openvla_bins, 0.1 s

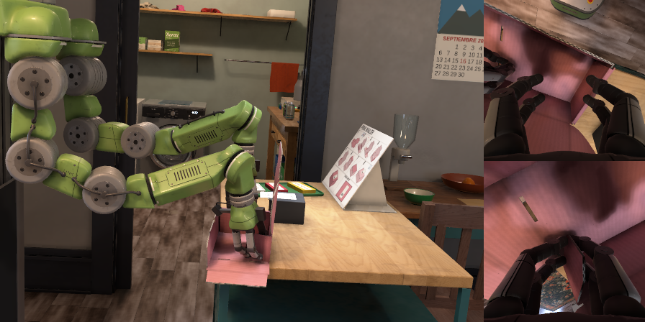R 29 237 1447, 18 91 37, 41 -41 82, 0, tips 18 -1 144, 18 13 148, -18 9 148, -18 -4 144. L -5 130 1583, -5 98 17, -33 -18 93, 66, tips 18 41 147, 18 -41 146, -18 -41 147, -18 41 146. Base. Camera 1364, 6 -98 -18

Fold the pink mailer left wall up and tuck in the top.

128 128 128 128 128 128 0 128 128 128 128 128 128 128 128 128 128 128 128 130 137 126 128 146 132 134 128 128 128 128 128 128 128 128 128 128 128 128 128 128 128
